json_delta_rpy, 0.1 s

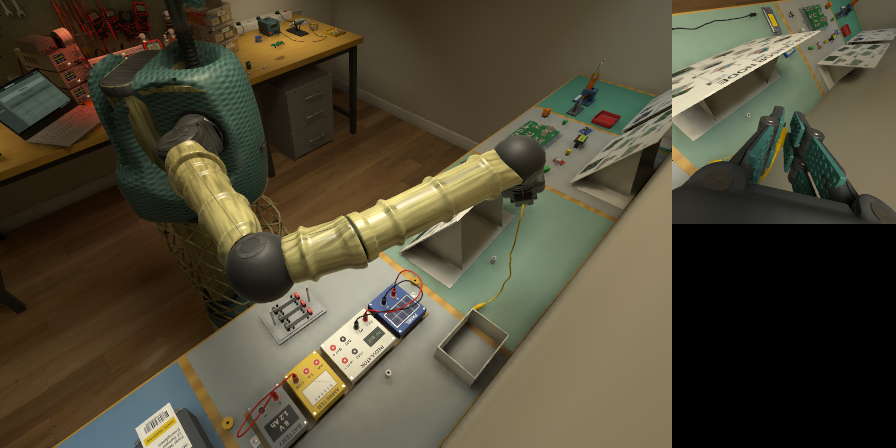R 915 -319 340, 44 48 -76, 90 -15 42, 11. Base. Camera 548 -954 893, -8 68 -73, 100 8 -3

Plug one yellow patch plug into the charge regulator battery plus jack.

{"arm": {"position": {"x": -13.3, "y": -2.5, "z": 13.9}, "rotation": {"roll": -3.1, "pitch": -1.0, "yaw": 2.0}, "grip": 0.00}}
